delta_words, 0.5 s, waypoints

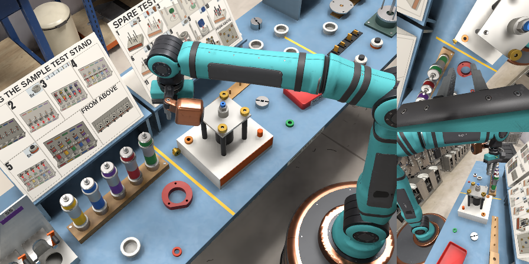R -134 962 781, -1 100 0, 100 1 -3, 32. Camera 1216, -6 80 60, 100 7 0

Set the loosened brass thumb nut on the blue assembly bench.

R left 10 down 13 away 11 cw 68 tipleft 2
